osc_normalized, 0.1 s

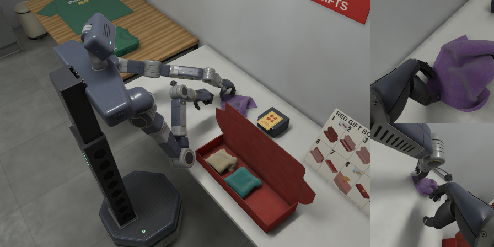R 458 -115 138, 18 0 -98, 98 0 18, 50, tips 15 14 125, 24 79 126, 6 80 125, -10 40 66, -21 39 60. L 671 -51 17, 0 0 -100, -100 4 0, 45, tips 15 -16 124, 23 -76 125, 6 -77 125, -10 -40 66, -22 -40 59. Base. Camera -267 -1130 1382, 34 58 -74, 81 -58 -7

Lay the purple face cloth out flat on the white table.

[0.000, 0.000, 0.000, 0.000, 0.000, 0.000, -0.06, 0.000, 0.000, 0.000, 0.000, 0.000, 0.000, 0.000, 0.000, 0.000, 0.000, 0.000, 0.000, 0.000, 0.000, 0.000, 0.000, 0.000, 0.000, 0.000, 0.000, 0.000, 0.05, 0.000, 0.000, 0.000, 0.000, 0.000, 0.000, 0.000, 0.000, 0.000, 0.000, 0.000, 0.000, 0.000, 0.000, 0.000, 0.000, 0.000, 0.000]
